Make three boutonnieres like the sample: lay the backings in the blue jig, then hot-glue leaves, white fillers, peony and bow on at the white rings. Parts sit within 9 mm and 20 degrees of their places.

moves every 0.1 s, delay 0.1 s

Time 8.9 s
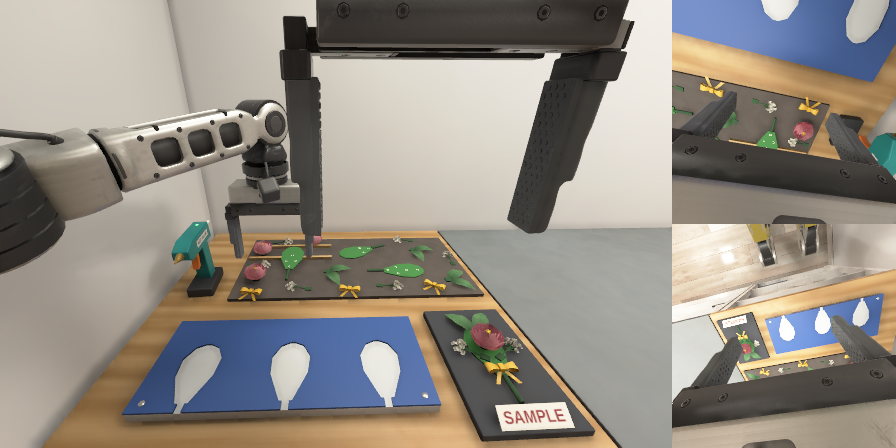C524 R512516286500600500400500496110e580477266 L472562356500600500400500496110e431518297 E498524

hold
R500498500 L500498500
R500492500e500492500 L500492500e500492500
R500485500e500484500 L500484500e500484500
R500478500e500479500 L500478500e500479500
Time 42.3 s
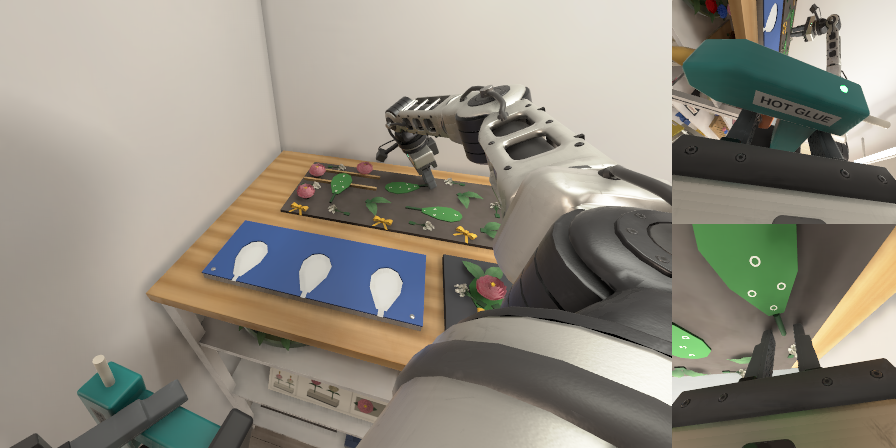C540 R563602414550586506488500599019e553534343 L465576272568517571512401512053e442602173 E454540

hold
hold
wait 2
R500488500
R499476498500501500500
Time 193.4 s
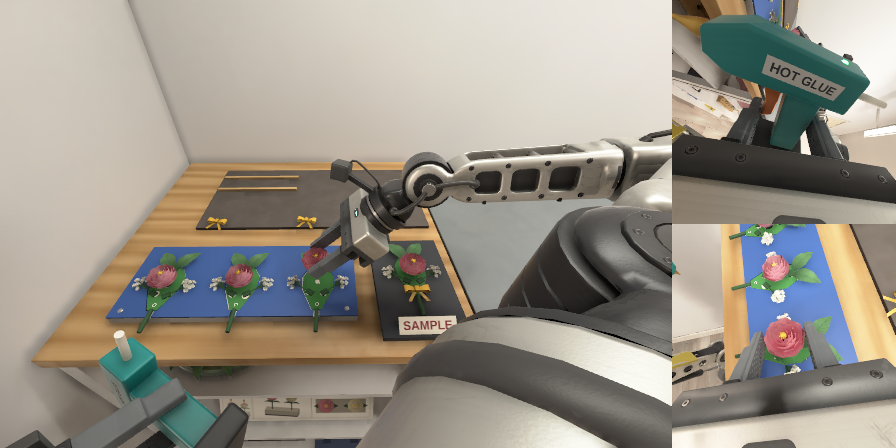C540 R490587328429571498497501600048e598534314 L464576273568517571512402513052e429596168 E454540

R500520500
R500516501
R500511500
R500507500
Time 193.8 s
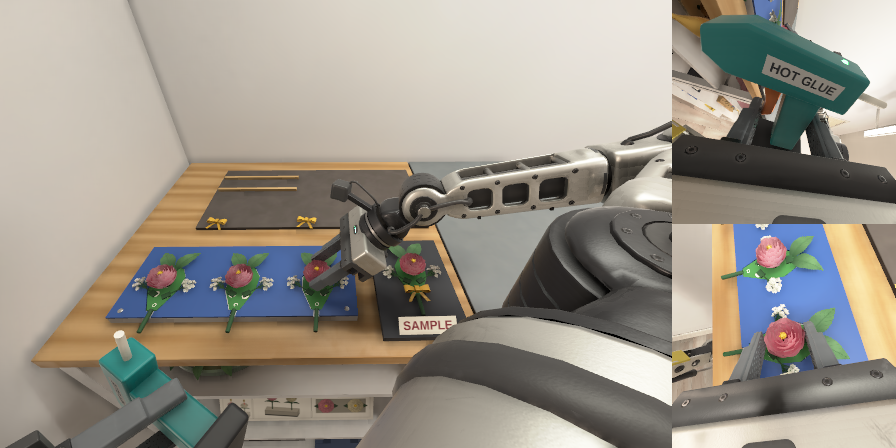C540 R490594328429571498497500600048e596533316 L464576273568517571512402513052e429596168 E454540

R500503500
R501502500500500499513
hold
hold
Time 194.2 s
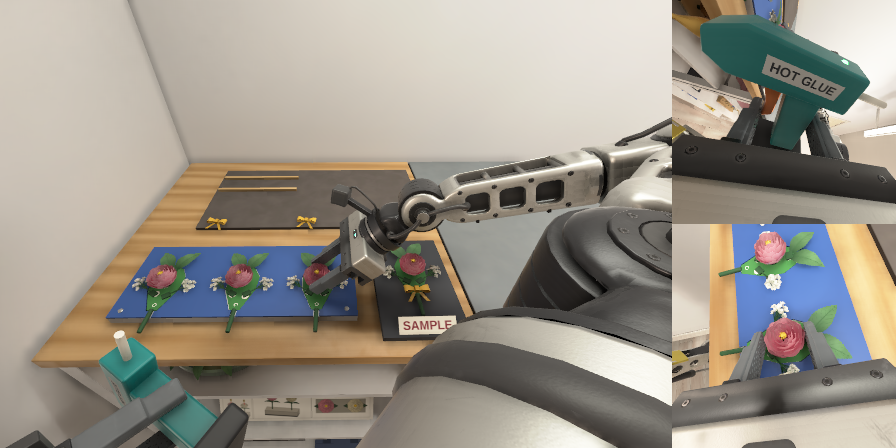C540 R490596328429570498497500600050e596533316 L464576273568517571512402513052e429596168 E454540

hold
hold
hold
R500488500 L500494500
R501477501 L501489501
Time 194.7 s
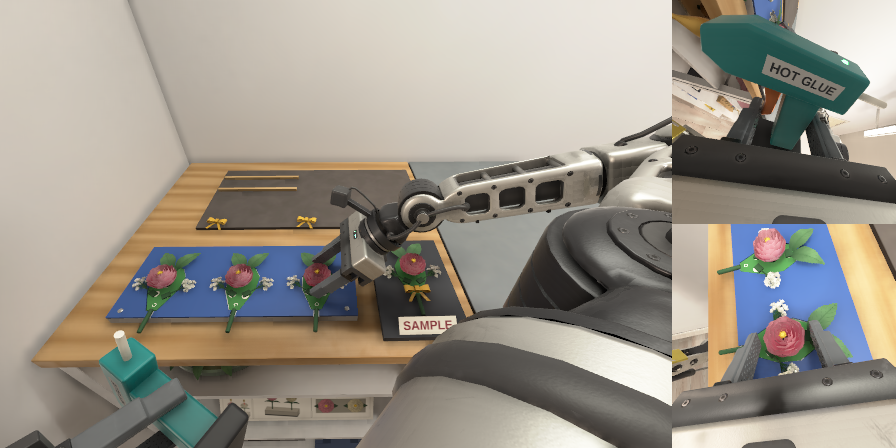C540 R490596328430571498497500600061e596533316 L464576273568517571512402513052e428596168 E454540

R505475502500497497500 L504490508502501500500
R511480505500491493500 L508494518503503500500
R522490512502483486500 L514497534505506500500
R532499519504477481496 L520498546506508501500
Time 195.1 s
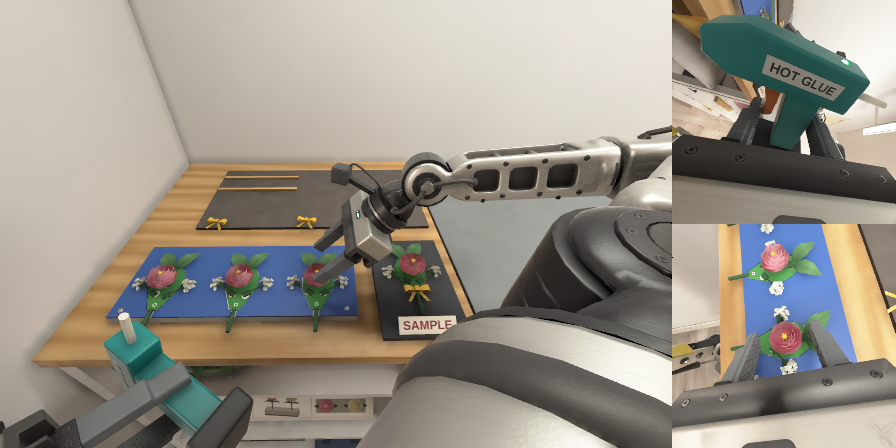C540 R492587329433574495492500600061e598533314 L466573277570516570512401510052e427597174 E454540

R539504529506473479500 L524499553507508501500
R543504538508472479500 L524501552507508501500
R544503547510472479500 L519508541506507500500
R544503555512472479500 L513516528504505500500
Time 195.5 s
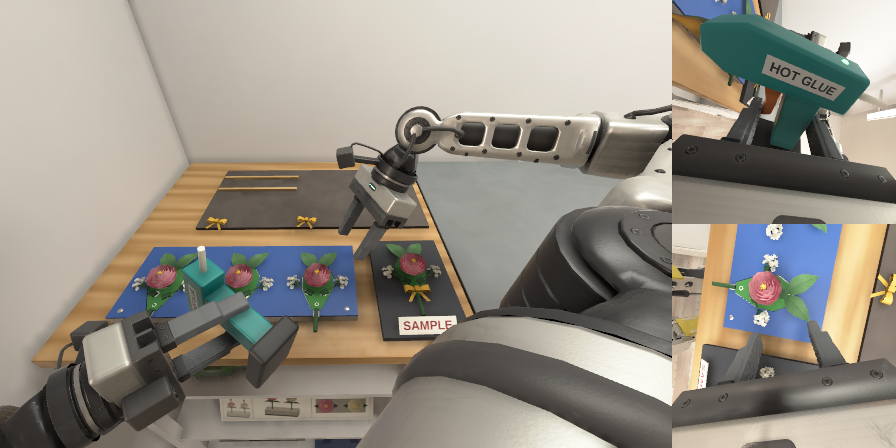C540 R508587341462591482456499590057e594532319 L475573297578511562514401499052e429599199 E454540

R540503563514473481500 L506517514
R535503566515475484500 L502511505
R525502554513480488500 L500505500
R515501537510487492500
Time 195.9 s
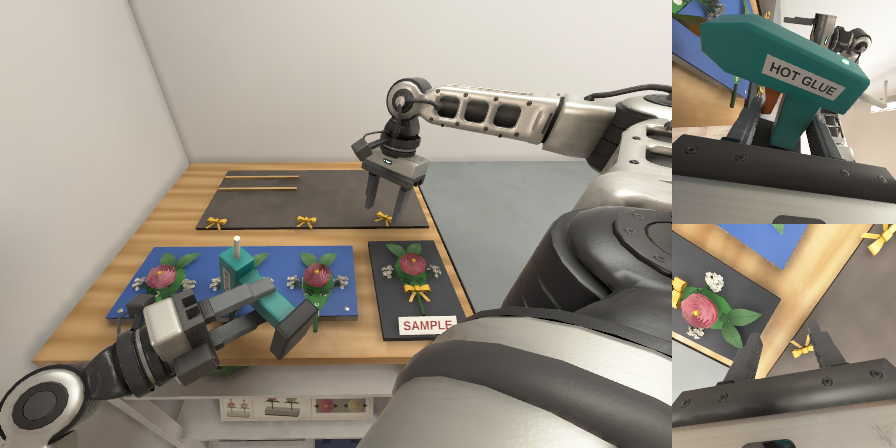C540 R524588366492599491425499566057e586532327 L479578305580508559514401495052e433600205 E454540

R507501520506493496500 L499500500
R503501508503498498500
hold
hold
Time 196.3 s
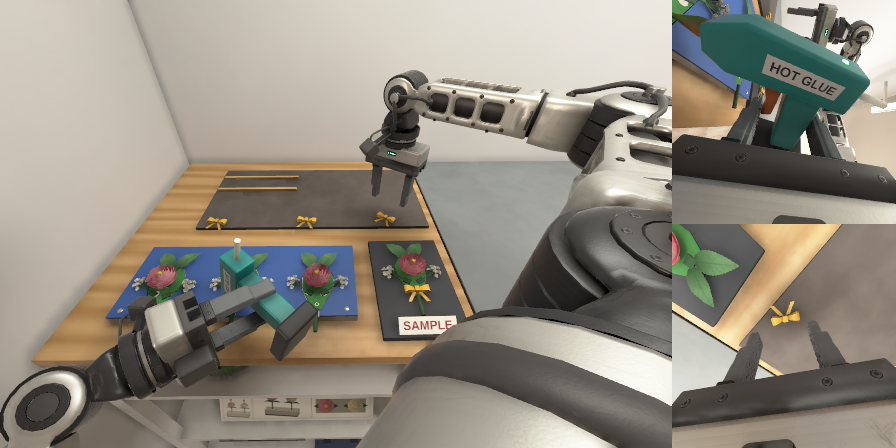C540 R528588376499600500417500556057e583532329 L478579305580509559514401495052e433600205 E454540

hold
hold
R499506500 L500499500501500500490
R499512500
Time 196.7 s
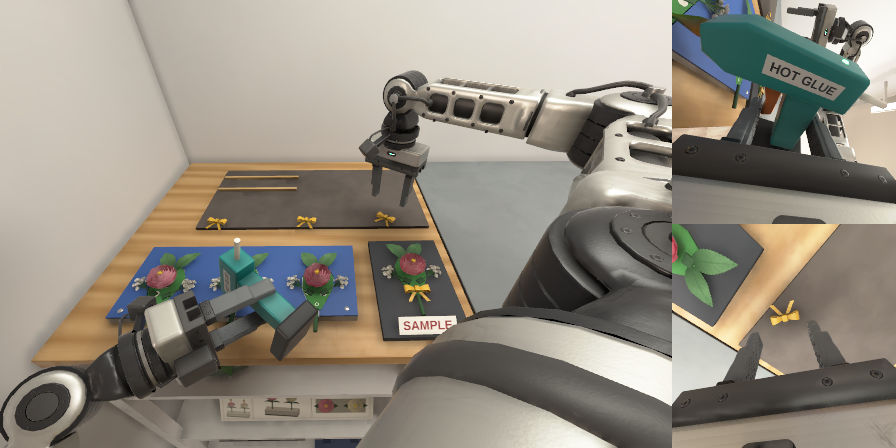C540 R528589376500600500417500556057e583532329 L478579305580508559514401495045e433600205 E454540

R499520500 L500500500500500500500
R499525501
R500524501
R500520500
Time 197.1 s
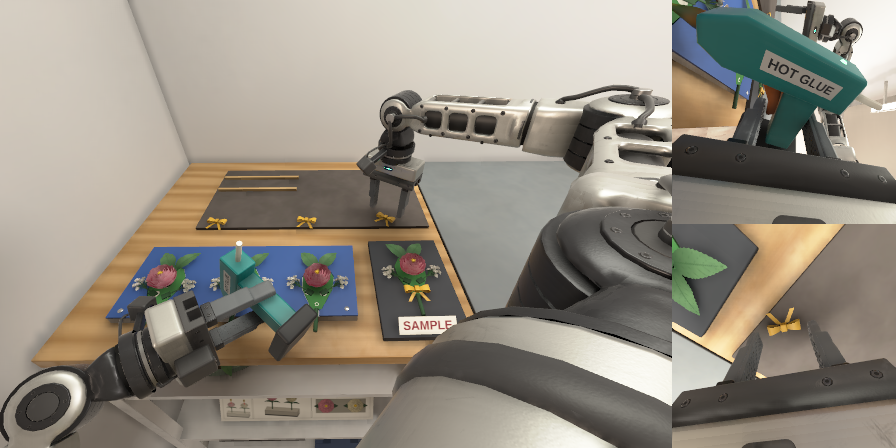C540 R528597376500600500417500556057e582533330 L478579305580509559514401495045e433600205 E454540

R500514500
R500509500
hold
hold
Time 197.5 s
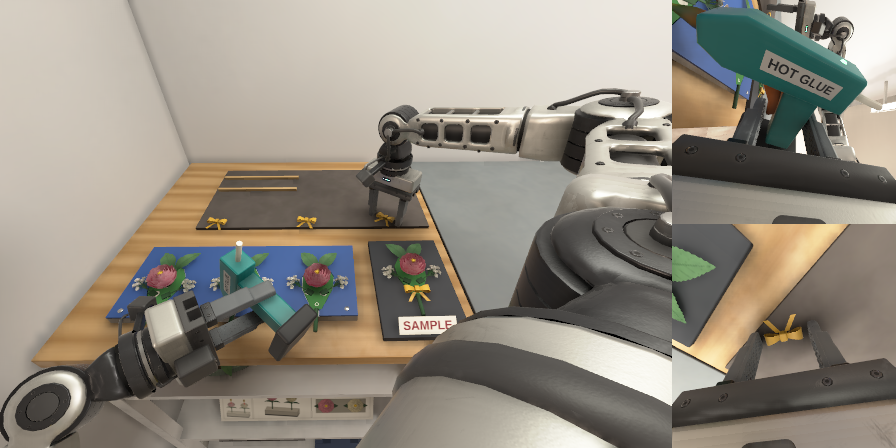C540 R528602377500600500417500556057e582533330 L478579305580509559514401495044e433600205 E454540

R500502500500499500472 L500500500500500500508
hold
R500502500500500500500
L500499500500500500497
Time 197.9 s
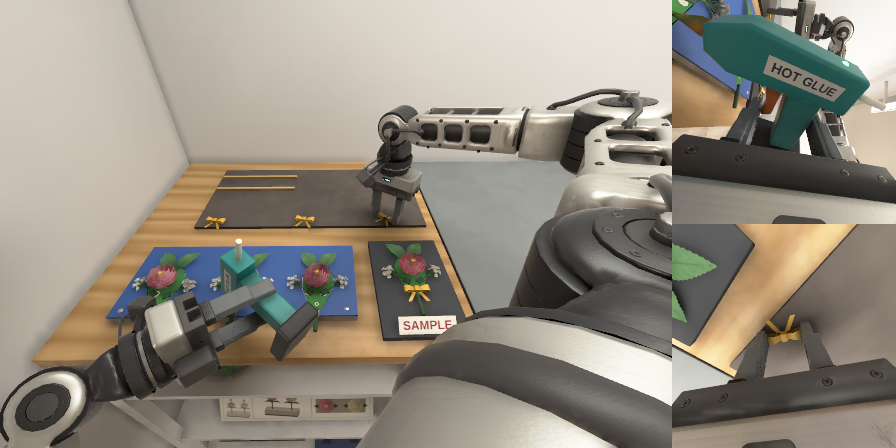C540 R528602377500600500417500555037e581533331 L478579305580509559514401495053e433600205 E454540

hold
hold
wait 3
R500502500500500501497 L500500501500500500503
hold
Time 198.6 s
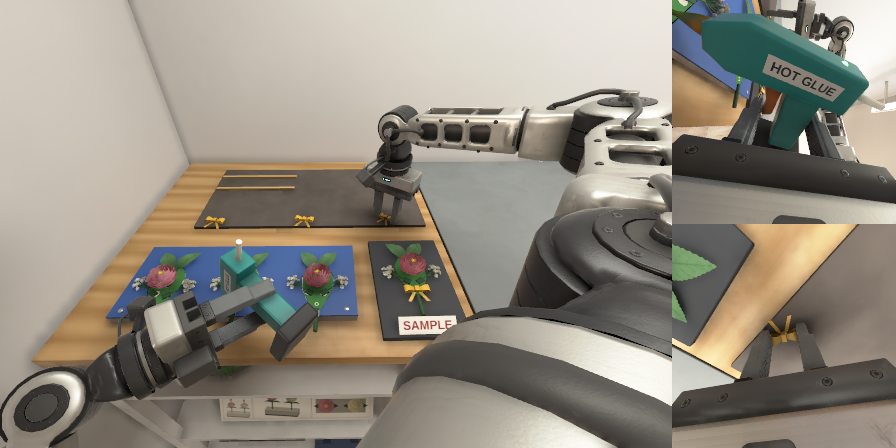C540 R528602377500600500417500555031e581533331 L478579305580509559514401495051e433600205 E454540

R500502500500500500500
hold
L500499500500500500497
L500499500500500500496
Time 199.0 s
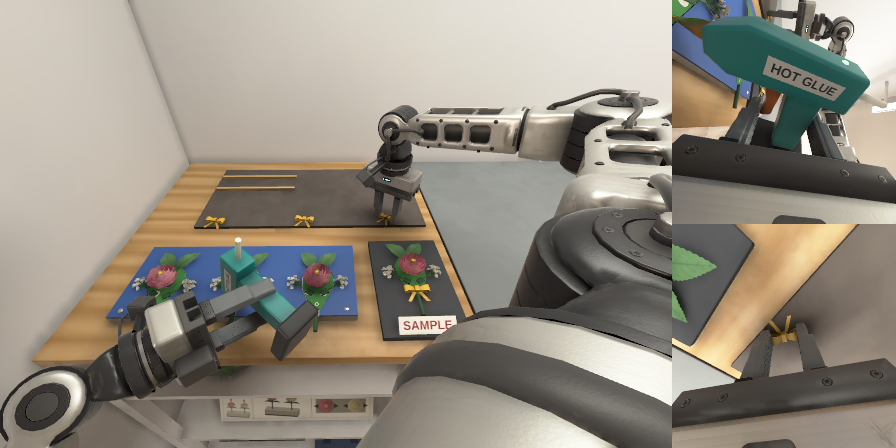C540 R528602376500600500417500556031e581533330 L478579305580509559514401495053e433600205 E454540

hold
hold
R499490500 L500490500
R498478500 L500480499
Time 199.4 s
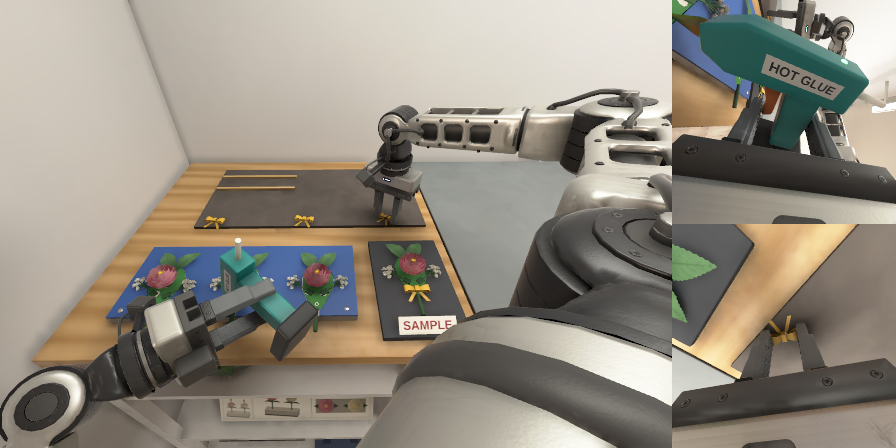C540 R528602376500600500417500556031e581533330 L478579305580509559515401495051e433600205 E454540

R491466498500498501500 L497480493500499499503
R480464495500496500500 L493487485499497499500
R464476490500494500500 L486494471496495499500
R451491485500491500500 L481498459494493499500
